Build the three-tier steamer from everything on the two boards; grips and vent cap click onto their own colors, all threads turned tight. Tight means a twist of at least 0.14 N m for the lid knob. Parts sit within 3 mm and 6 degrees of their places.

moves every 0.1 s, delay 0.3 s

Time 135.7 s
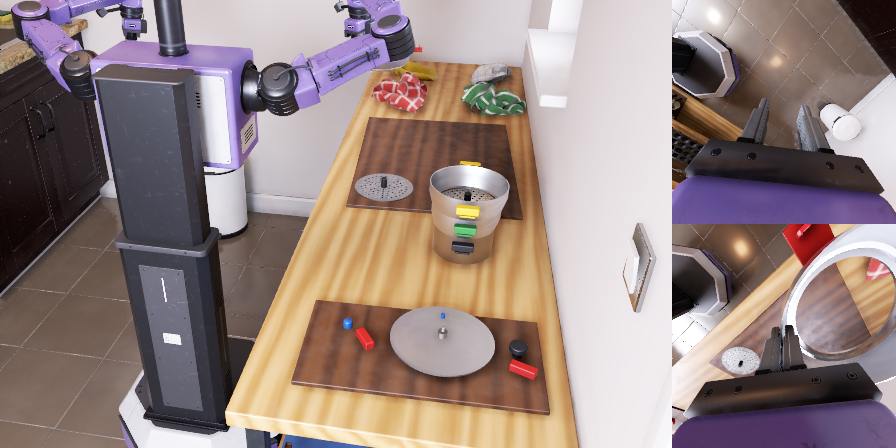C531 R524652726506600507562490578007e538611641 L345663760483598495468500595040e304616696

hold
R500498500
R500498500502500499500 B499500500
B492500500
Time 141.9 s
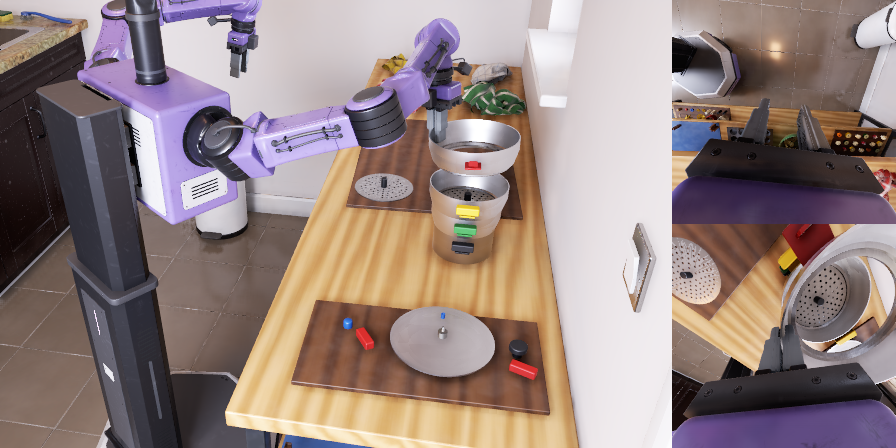C531 R561655593508600494576490435007e521612521 L433663728483598505529500596040e362616699

R499526500
R499522500
R499515500
R499510500
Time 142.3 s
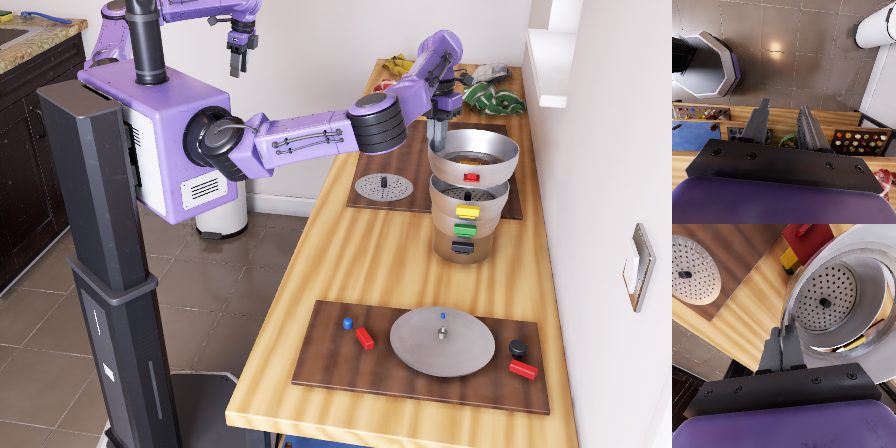C531 R561663593503600496575495434007e522616520 L433663728483598505529500596040e362616699

hold
hold
R500500499
hold
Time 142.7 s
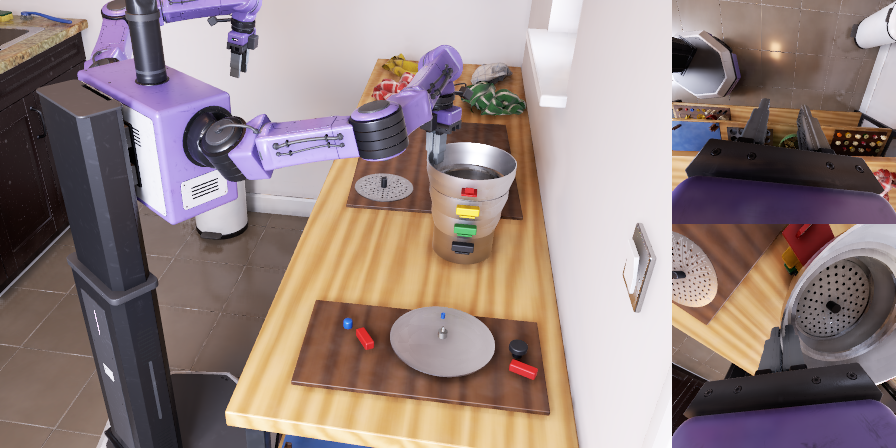C531 R561669593503600496575496434007e523617520 L433663728483598505529500596040e362616699

hold
R500501500500500500518
hold
hold
hold
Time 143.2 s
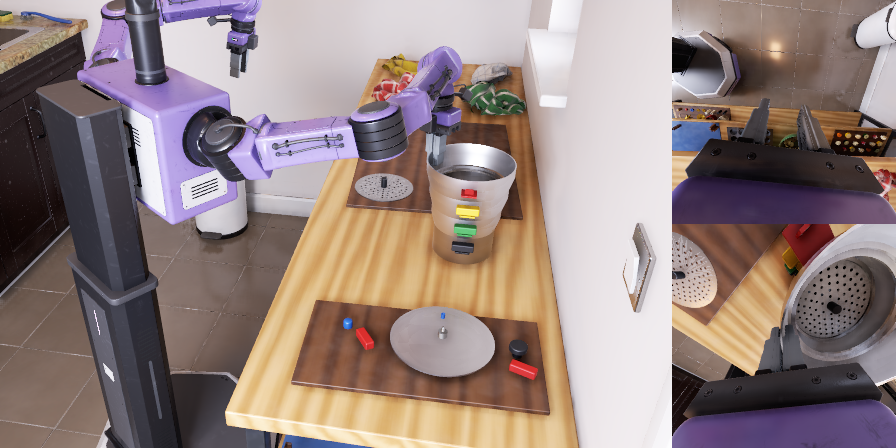C531 R561669593503600496575495434007e523618520 L432663728483598505529500596040e362616699

R499496500
R499489500
R499478500
R499466501
R498464503
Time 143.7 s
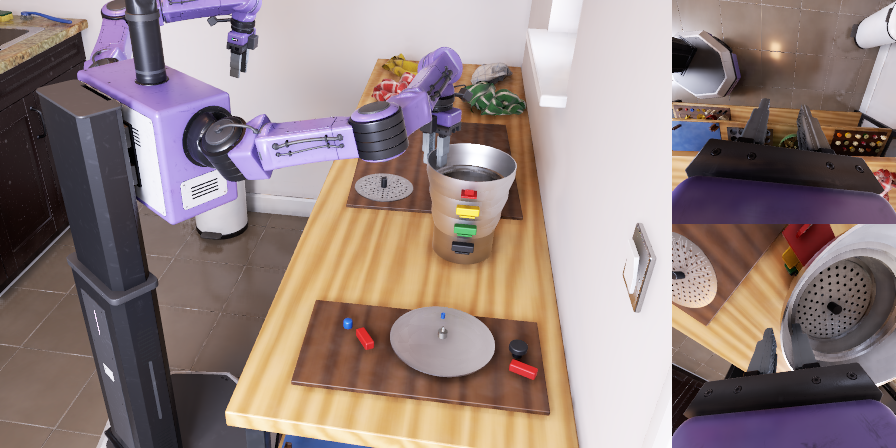C531 R561669593503600496575496434025e523618520 L432663728483598505529500596040e362616699

R497472506
R495484511500499501509
R492495518
R488505528
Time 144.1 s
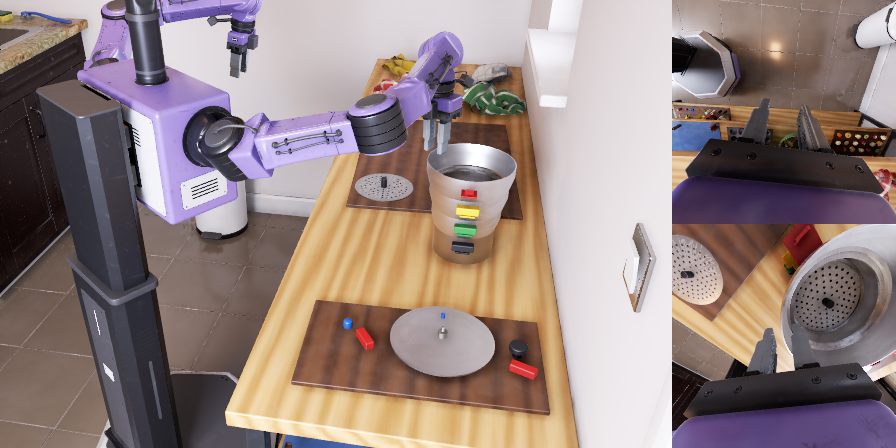C531 R561660594503600497575496434025e522614521 L432663728483598505529500596040e362616699

R484517539500498500500e506505526
R480528547501497500500
R478535550501496501500
R479539549501496501500
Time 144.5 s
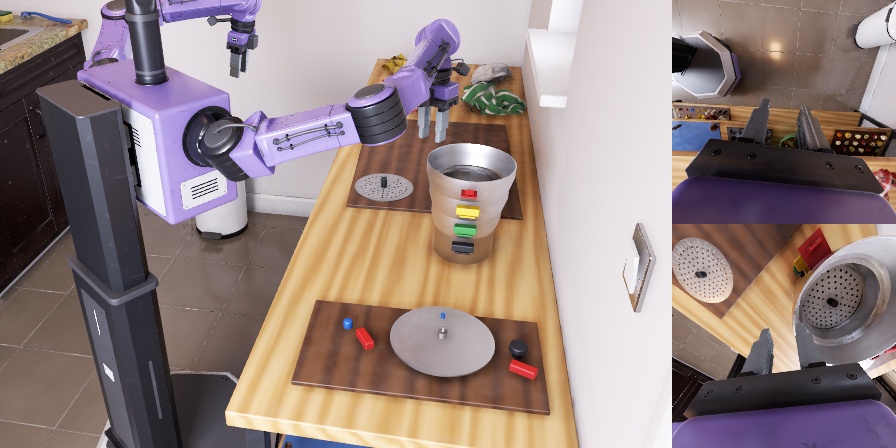C531 R558656599502600497576496435034e522611525 L432663728483598505529500596040e362616699

R479542548501496501500
R480543547502496501500
R480545546502496501500
R480546545502497501500
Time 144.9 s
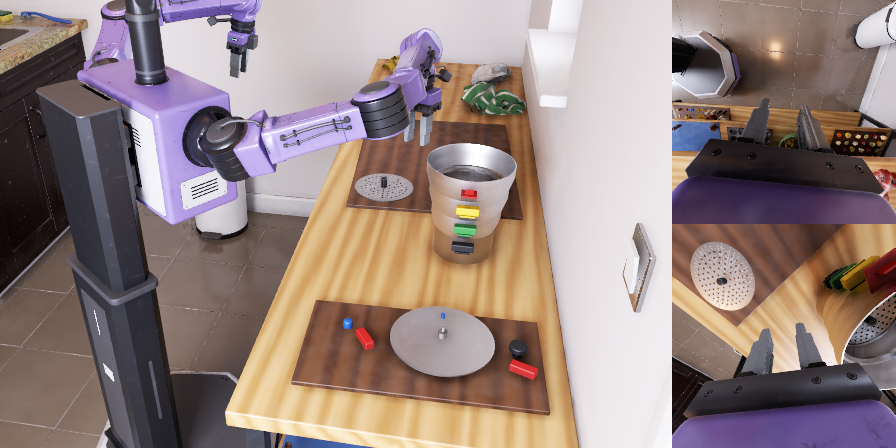C531 R551669617501600497579497439034e525616541 L432663728483598505529500596040e362616699

R481547544502497501500
R482546542502497501500
R483544539502497500500
R486538533501498500500
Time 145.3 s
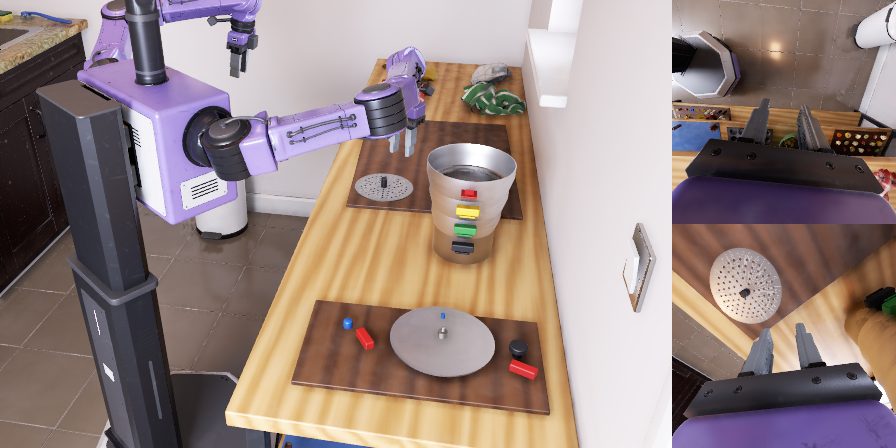C531 R545682631500600498581498442034e525621551 L432663728483598505529500596040e362616699

R489529525
R494519516501499500500
R497510508
hold
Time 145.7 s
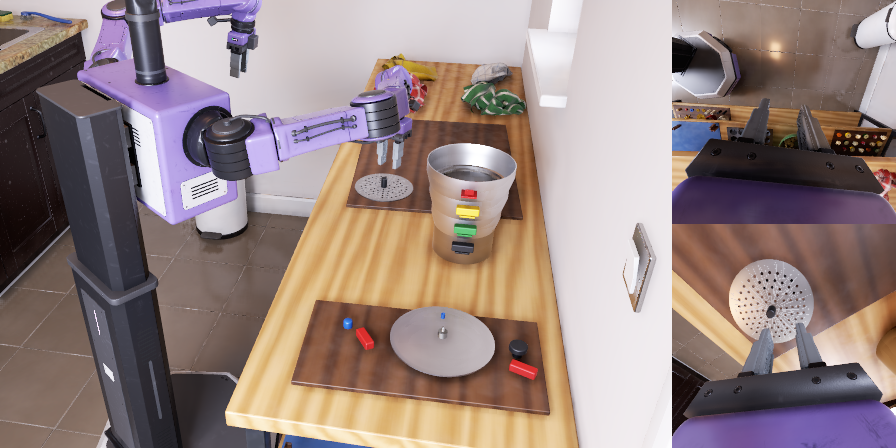C531 R539697645499600499583500444034e523629564 L432663728483598505529500596040e362616699

hold
hold
hold
hold
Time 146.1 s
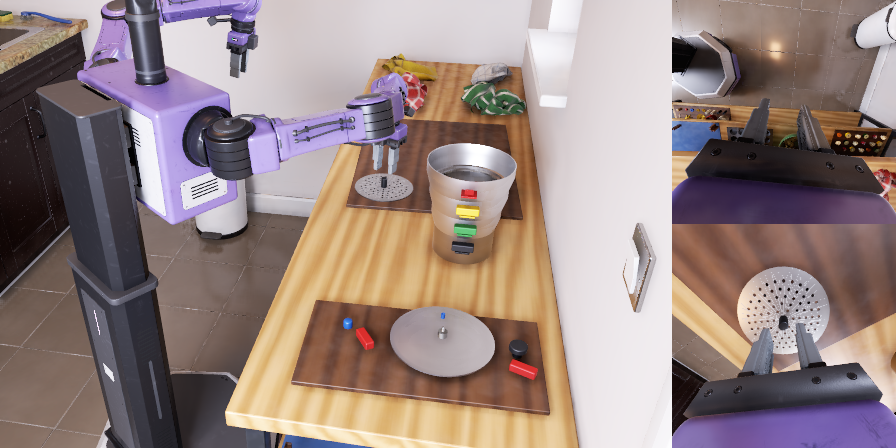C531 R537702649499600499584500445034e522632568 L432663728483598505529500596040e362616699

hold
R500500500
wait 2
R500507500
R499513501500500499500
R499520500
R500522500
R500521500
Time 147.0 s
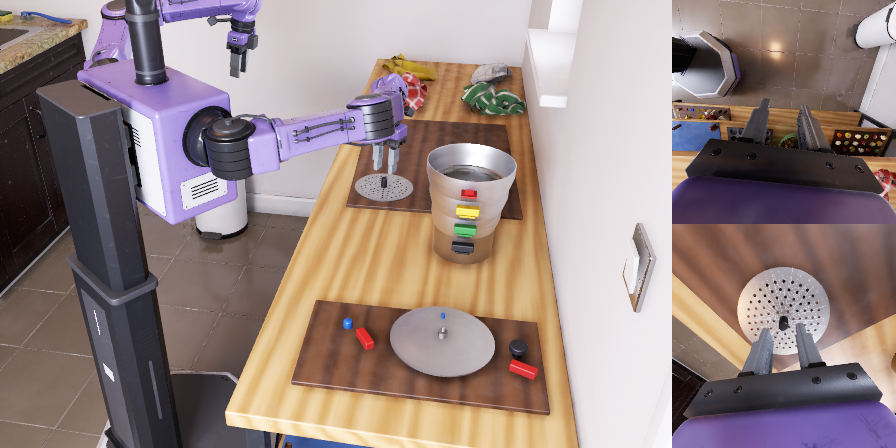C531 R537702649499600500584500445034e522632568 L432663728483598505529500596040e362616699

R500518500
R500513500
R500510500
hold
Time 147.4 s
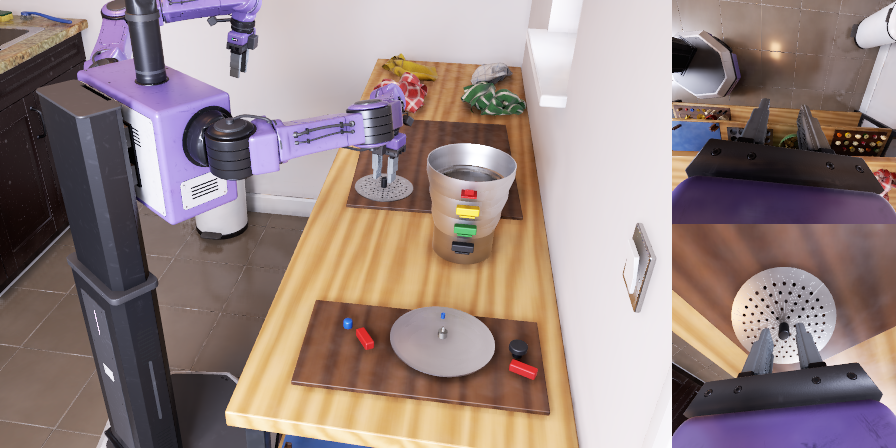C531 R537709649500600500584500445034e522635569 L432663728483598505529500596040e362616699

hold
hold
R500500499500500500466
hold
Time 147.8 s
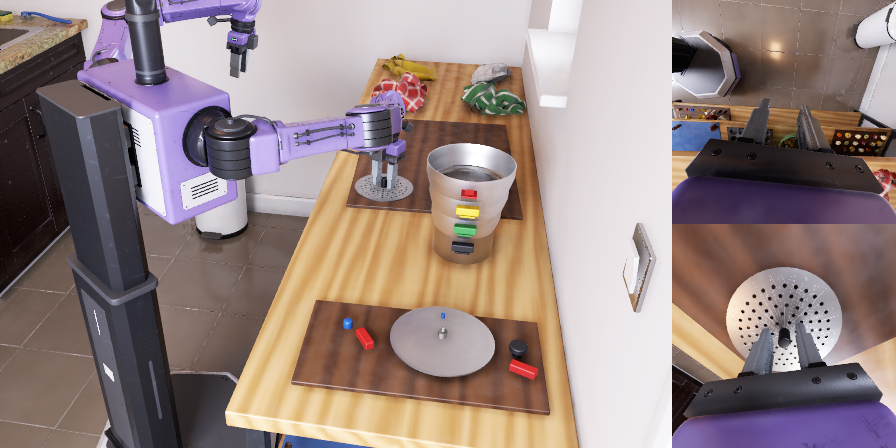C531 R537713649500600500584500445034e521637570 L432663728483598505529500596040e362616699

hold
R500500500
hold
hold
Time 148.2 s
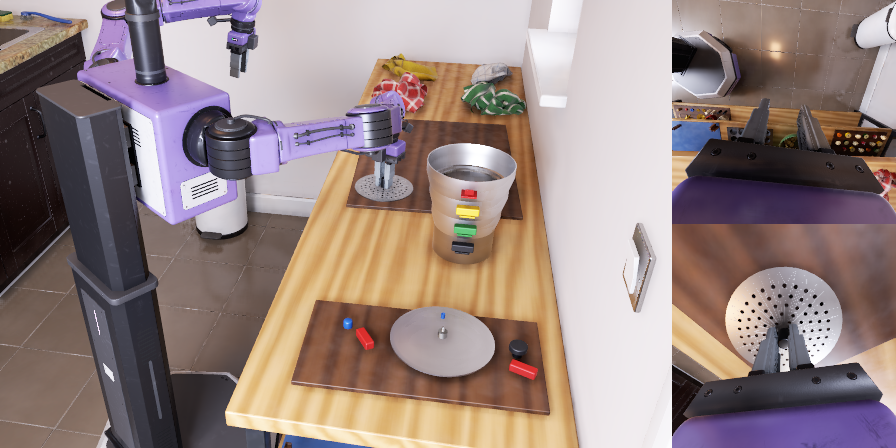C531 R537714649500600500584500445015e521637570 L432663728483598505529500596040e362616699

R500492500
R500482500
R501465499
R502450496500499500500
R504440492
R506435488
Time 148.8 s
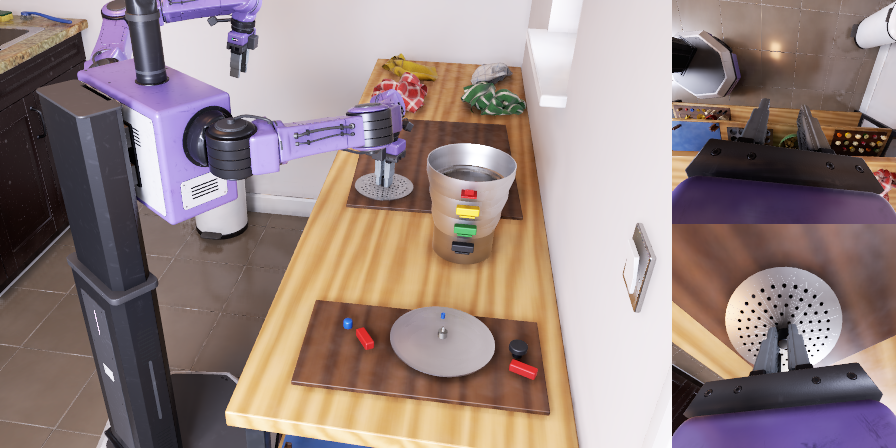C531 R537712649500600500584500445015e522636569 L433663728483598505529500596040e362616699

R510434482
R513435477
R517438471e503475473
R520442466e502476470
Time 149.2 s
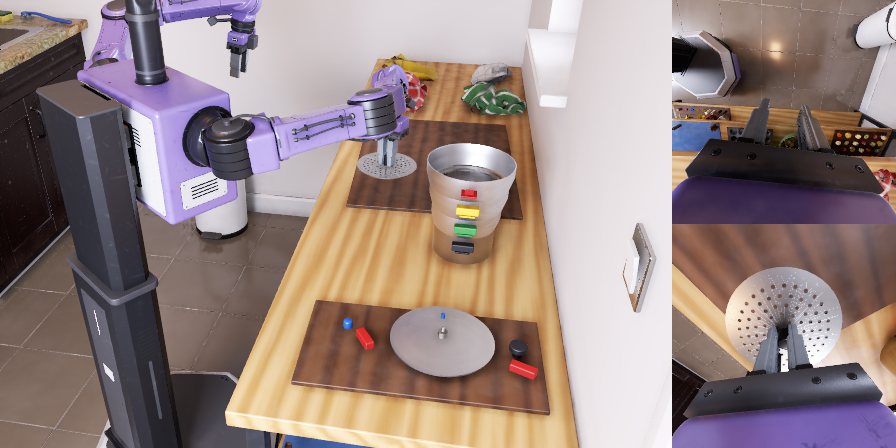C531 R539690647500600500584500446015e523624564 L432663728483598505529500596040e362616699

R523447460
R526451456500499501500
R528456452
R529460450
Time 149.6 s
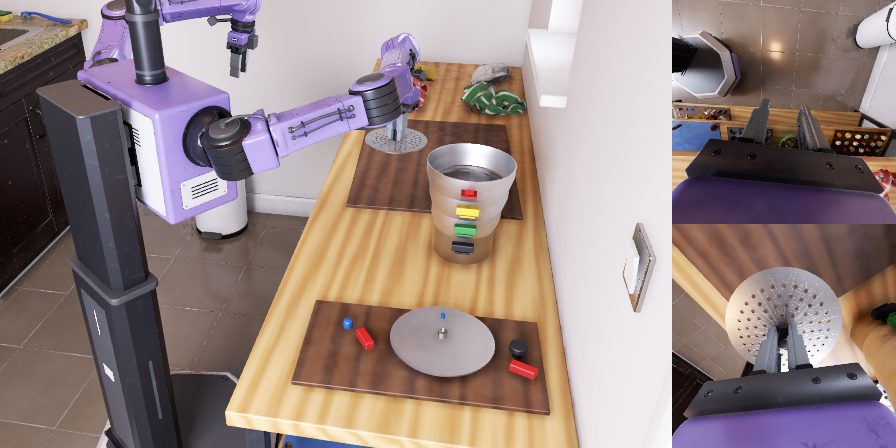C531 R545670637500600500584500446015e524615554 L432663728483598505529500596040e362616699

R531467447499499500500
R532472445
R534478442
R535484441
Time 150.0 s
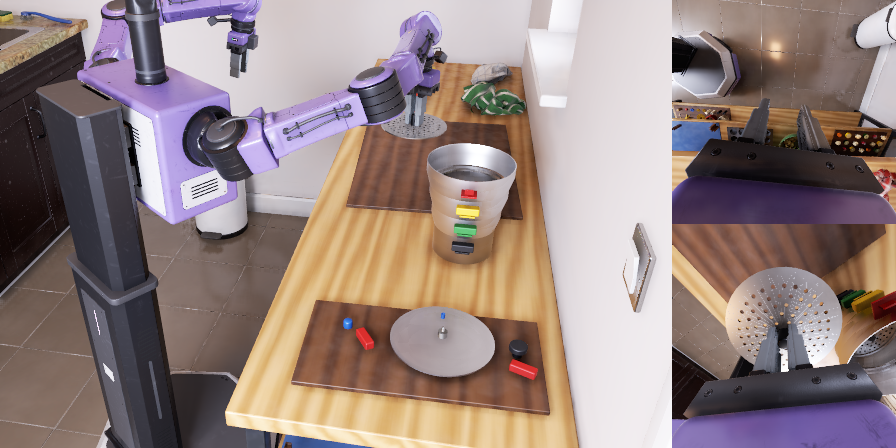C531 R553656623500600501584501446015e523610544 L432663728483598505529500596040e362616699

R536492440
R536500440
R533510444
R529519450
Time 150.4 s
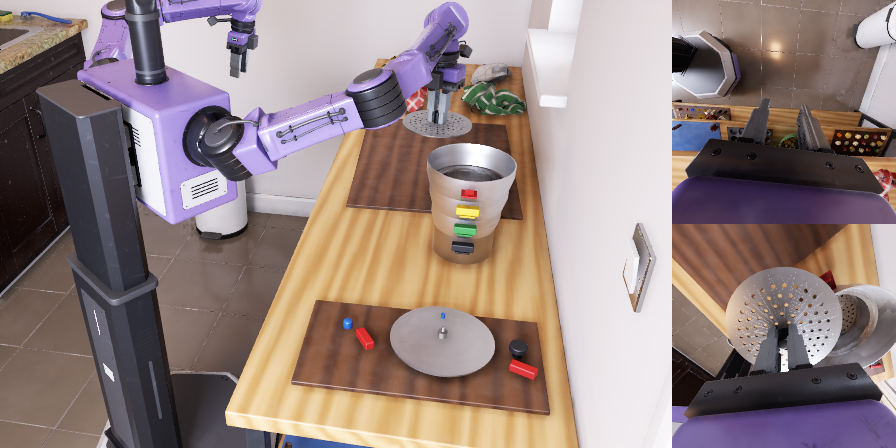C531 R564648604500600500585500447015e522608532 L432663728483598505529500596040e362616699

R521521464
R513519477
R506511489
R502505496
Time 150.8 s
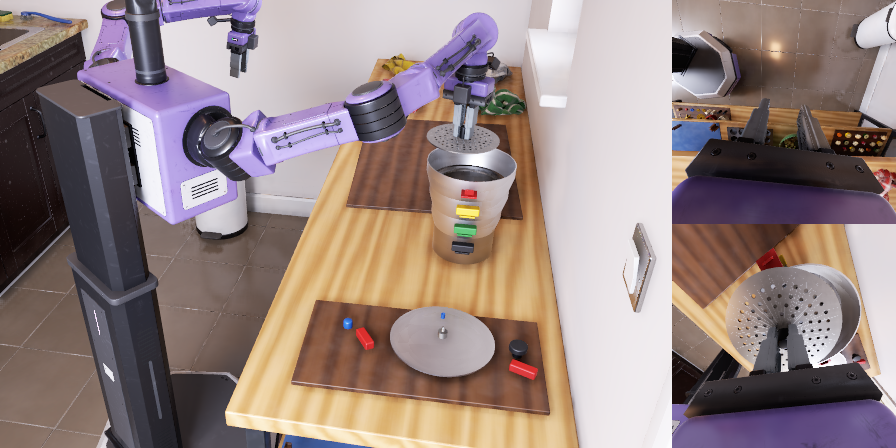C531 R576651582500600500585500447015e521612520 L433663728483598505529500596040e362616699

hold
hold
hold
R499509500
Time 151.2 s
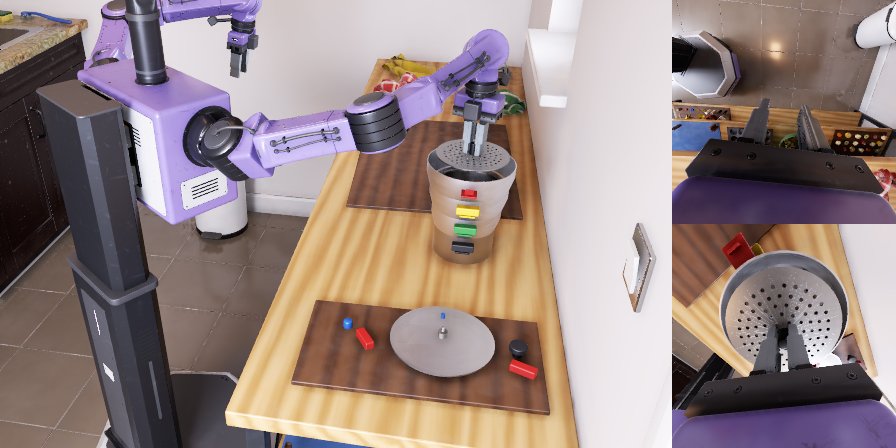C531 R579655578500600500585500447015e521613519 L433663728483598505529500596040e362616699

R499519499
R499530499
R499534499
R499533499
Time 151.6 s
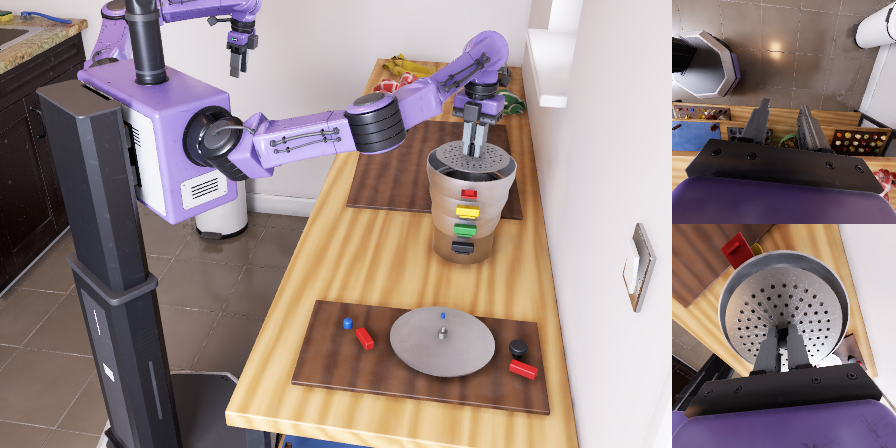C531 R578657578500600499585500447015e521613519 L432663728483598505529500596040e362616699

R499528500
R500520500
R499514500
hold
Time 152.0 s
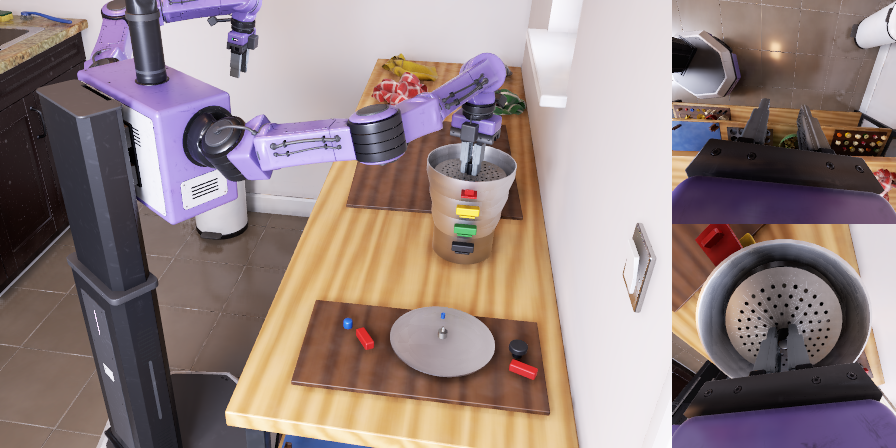C531 R578668578500600499585500447015e522618517 L433663728483598505529500596040e362616699

hold
hold
hold
R500501500500500500519
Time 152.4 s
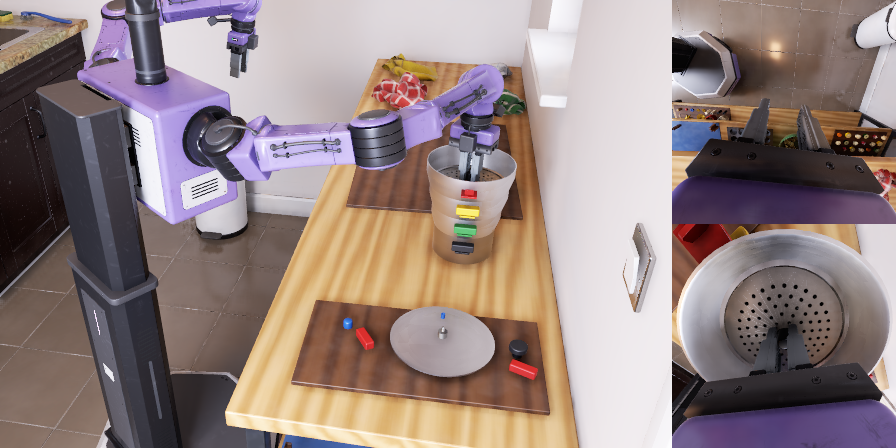C531 R578673578500600500585500447015e522620516 L432663728483598505529500596040e362616699

hold
hold
hold
R500495500
R500487500
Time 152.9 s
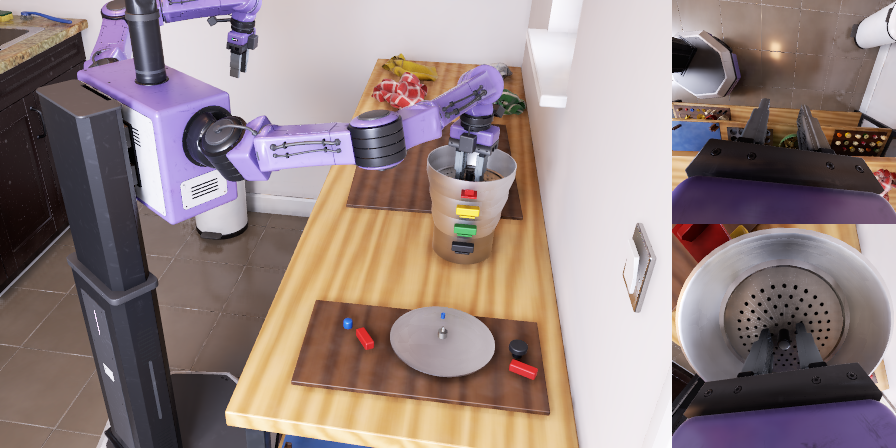C531 R578673578500600500585500447034e522620516 L432663728483598505529500596040e362616699

R500473500
R500459500
R501450496
R503451488501499499500
R507457474502500499526
